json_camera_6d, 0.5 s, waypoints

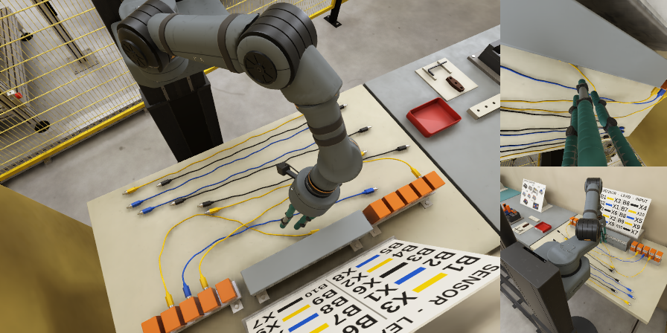R 110 149 758, -19 55 81, -2 83 -56, 30. Base. Camera 1683, -4 -45 -89
{"arm": {"position": [0.110, 0.149, 0.758], "rotation": [0.982, 0.121, 0.146, -0.017, 0.825, -0.564], "gripper": 0.030}, "base": [0.000, 0.000, 0.000]}

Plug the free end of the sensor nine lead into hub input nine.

{"arm": {"position": [0.112, 0.200, 0.801], "rotation": [0.994, 0.073, -0.077, -0.100, 0.889, -0.447], "gripper": 0.020}, "base": [0.000, 0.000, 0.000]}
